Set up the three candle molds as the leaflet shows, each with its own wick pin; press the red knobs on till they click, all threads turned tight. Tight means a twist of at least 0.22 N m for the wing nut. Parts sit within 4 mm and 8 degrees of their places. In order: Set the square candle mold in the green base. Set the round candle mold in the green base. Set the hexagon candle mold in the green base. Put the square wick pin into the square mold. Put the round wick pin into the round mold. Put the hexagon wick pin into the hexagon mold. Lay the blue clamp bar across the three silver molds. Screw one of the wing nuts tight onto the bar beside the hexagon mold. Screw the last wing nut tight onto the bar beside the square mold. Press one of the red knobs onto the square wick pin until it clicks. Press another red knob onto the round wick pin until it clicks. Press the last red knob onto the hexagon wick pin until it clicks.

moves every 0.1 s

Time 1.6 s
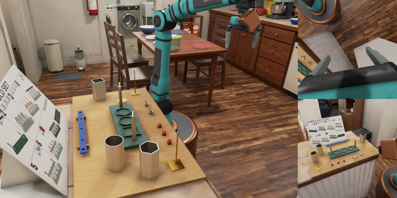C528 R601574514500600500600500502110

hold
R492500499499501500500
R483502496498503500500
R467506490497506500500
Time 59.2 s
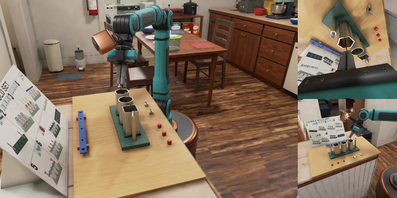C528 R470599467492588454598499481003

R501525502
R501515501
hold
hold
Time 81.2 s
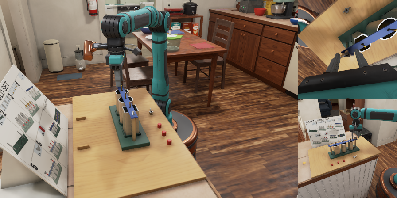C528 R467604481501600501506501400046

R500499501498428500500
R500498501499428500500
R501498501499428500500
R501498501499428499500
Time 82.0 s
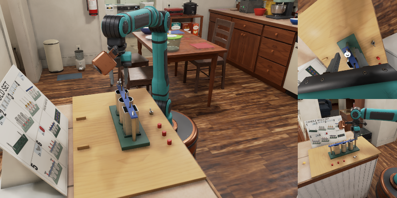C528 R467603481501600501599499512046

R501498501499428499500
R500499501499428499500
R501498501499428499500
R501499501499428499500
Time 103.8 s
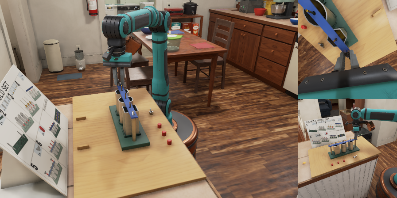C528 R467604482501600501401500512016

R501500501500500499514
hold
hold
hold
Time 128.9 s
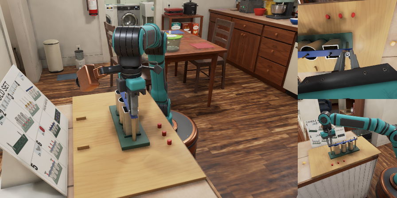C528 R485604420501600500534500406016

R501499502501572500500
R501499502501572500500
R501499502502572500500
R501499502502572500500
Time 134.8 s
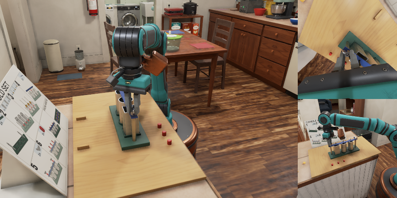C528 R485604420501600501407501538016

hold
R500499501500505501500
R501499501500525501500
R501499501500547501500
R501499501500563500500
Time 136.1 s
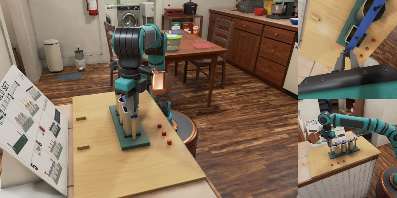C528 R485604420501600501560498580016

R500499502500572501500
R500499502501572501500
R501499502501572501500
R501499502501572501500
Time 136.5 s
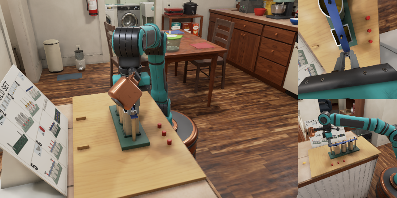C528 R485604420502600500599498511016

R501499502501572501500
R501499502501571501500
R501499502502571501500
R501499502502572501500
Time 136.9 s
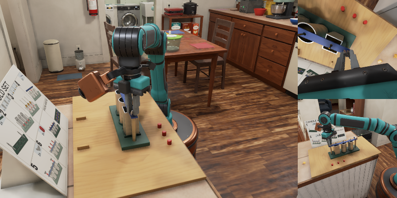C528 R485604420501600500576499436016

R501499502502572501500
R501499502502572501500
R501499502502572501500
R501499502501572500500
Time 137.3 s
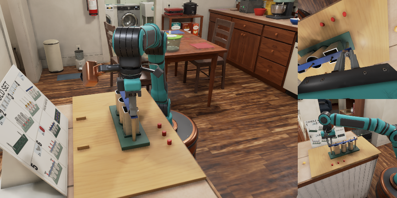C528 R485604420501600500505500400016

R501499502501572500500
R501499502501571500500
R501499502502571500500
R501499502502572500500
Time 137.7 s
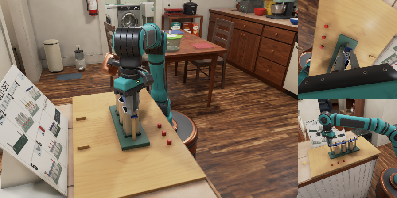C528 R485604420500600500431500428016

R501499502501572500500
R501499502501560500500
R501499501500538499500
hold
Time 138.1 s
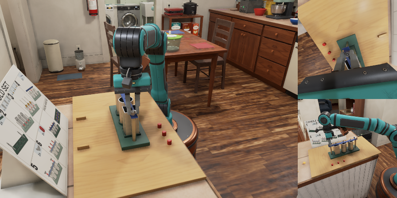C528 R485604420500600500401500489016

hold
R501499501500501500500
hold
hold
R501499501500500500514
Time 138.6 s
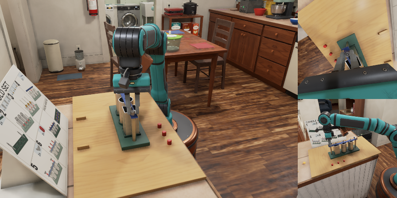C528 R485604420501600500400501493016

hold
hold
hold
R501498502500496500516
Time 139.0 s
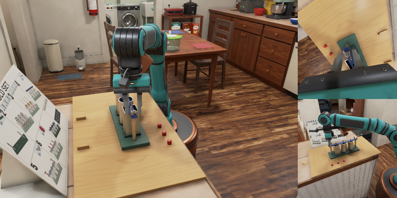C528 R485604420501600501400501493030

R501498502500478500500
R501498501500456500500
R500498501499438500500
R500499501499431500500
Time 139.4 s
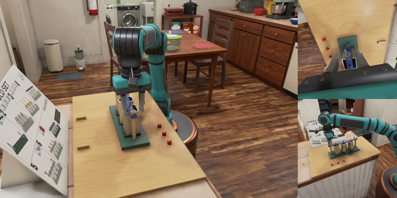C528 R485604420501600501410501457046

R500499501499429500500
R501499501499428500500
R501499501499428500500
R501498501499428500500
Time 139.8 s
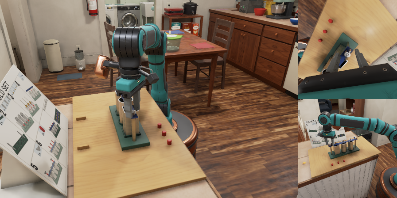C528 R485604420501600501470501405046

R501498501499428500500
R501498501499429500500
R501499501499429500500
R501499501499429499500
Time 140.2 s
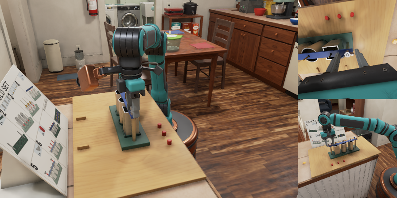C528 R485604420501600501548501412046

R501499502499428499500
R501498501499428499500
R500498501498428499500
R500498501498428499500
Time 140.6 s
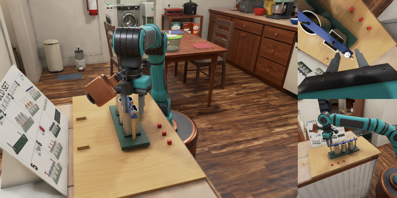C528 R485604420501600501597500475046

R500499501499429499500
R501499502499429499500
R501499501499429499500
R501498501499428499500
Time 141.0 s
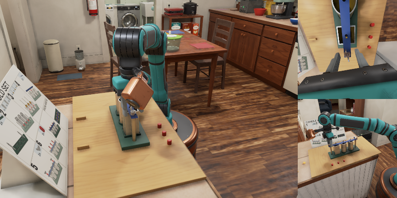C528 R485604420501600501585499553046

R501498501499428499500
R501498501499428499500
R501499501499429499500
R500499502500429500500
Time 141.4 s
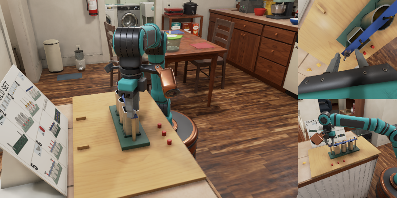C528 R485604420501600500519500598046

R500499502500429500500
R501498501500428500500
R501498501500428499500
R501498501500428499500
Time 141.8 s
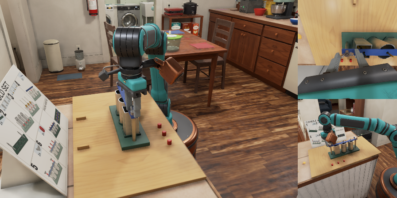C528 R485604420501600500442500581046

R500499501500439500500
R501499501500460500500
R501499501500481500460
R501499501500494500460
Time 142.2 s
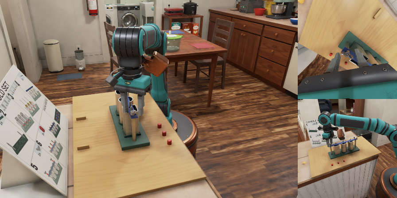C528 R485604420501600501408501539036

R501499501500499500464
hold
R501498501500511501500
R501499501500532501500
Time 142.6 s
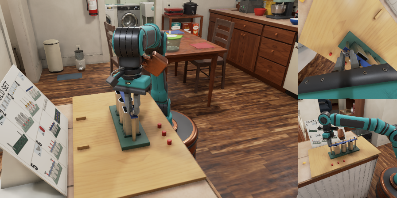C528 R485604420501600501408501540016

R501499501501553501500
R501499501501565500500
R501499501500570500500
R500499501500571500500
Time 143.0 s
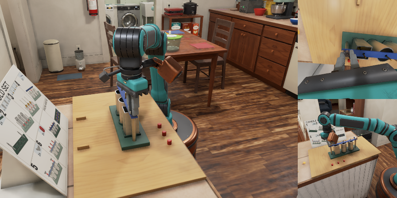C528 R485604420501600501451499587016

R500499501500572501500
R500499502500572501500
R500498502500572501500
R501498502500572501500
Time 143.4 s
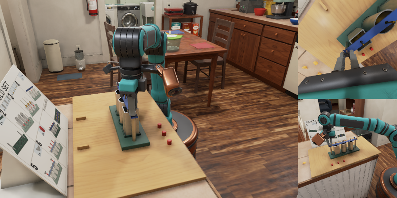C528 R485604420501600501530499595016

R501498502500572501500
R501498502501572501500
R501498502501571501500
R500498502501571501500
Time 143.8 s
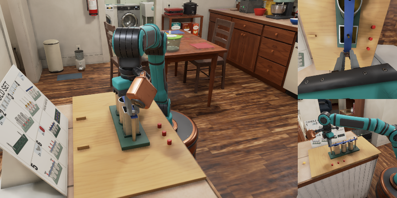C528 R485604420501600501590498544016

R501498502501571501500
R501498502501572501500
R501498502501572501500
R501498502501572501500
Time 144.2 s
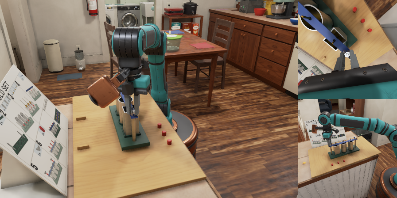C528 R485604420502600500594498465016

R501499502501572501500
R501499502502572501500
R501499502502572501500
R501498502502571501500
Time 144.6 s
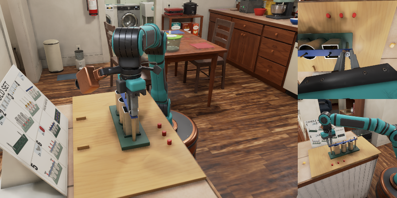C528 R485604420501600500538499408016

R501498502502571501500
R501498502502572501500
R501498502502572500500
R501498502501572500500
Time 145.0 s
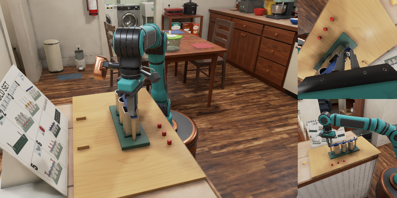C528 R485604420500600500459500409016

R501498502501572500500
R501499502501572500500
R501499502501570500500
R501498501501553500500
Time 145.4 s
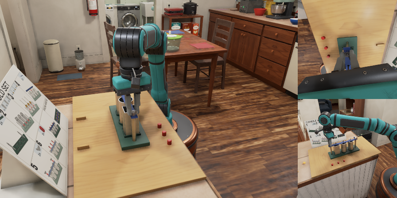C528 R485604420500600500406500467016

R501498501501531500500
hold
hold
hold
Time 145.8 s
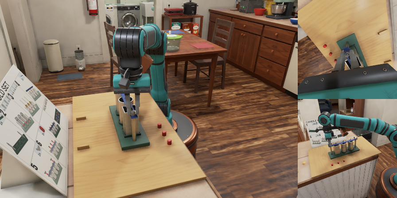C528 R485604420500600501400501493016

hold
R501498501500500500514
hold
hold
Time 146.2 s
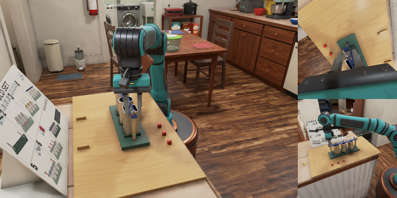C528 R485604420501600501400501493030

hold
R501499501499492500516
R501499501499471499500
R501499502499450499500
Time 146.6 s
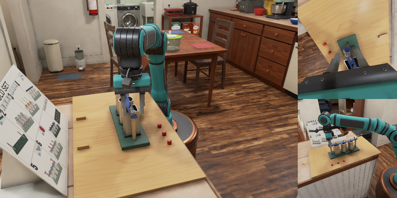C528 R485604420501600501403501477046

R500499502500436499500
R500499501499430500500
R501499501499429500500
R501499501499428500500
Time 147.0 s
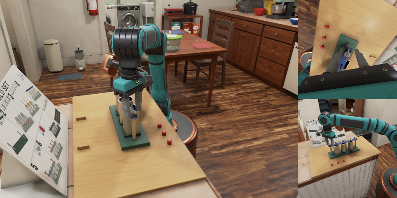C528 R485604420502600501447502415046

R501498501499429500500
R501498501499429500500
R501498501499429500500
R501499501498428500500
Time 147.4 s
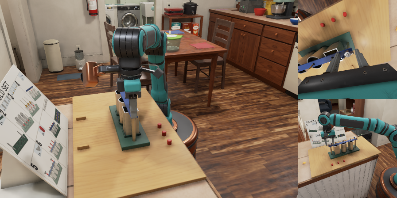C528 R485604420501600502525501403046

R501499501498428500500
R500499501498428499500
R500498502499429499500
R500498502499429499500
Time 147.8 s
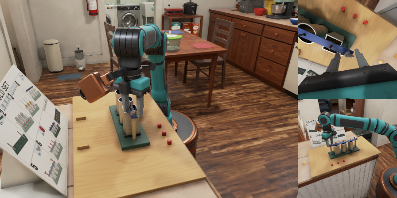C528 R485604420501600501587500452046

R501498501499429500500
R501498501499429500500
R501499501499429499500
R501499501499429499500
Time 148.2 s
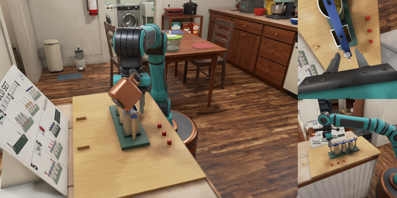C528 R485604420500600501595499530046

R501499501499428499500
R501498501499428499500
R501498501499428499500
R500499501500429499500
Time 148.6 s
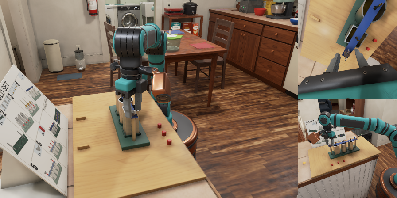C528 R485604420501600500544500590046

R500499502500429499500
R500499502500429499500
R501499501500429499500
R501498501500429499500
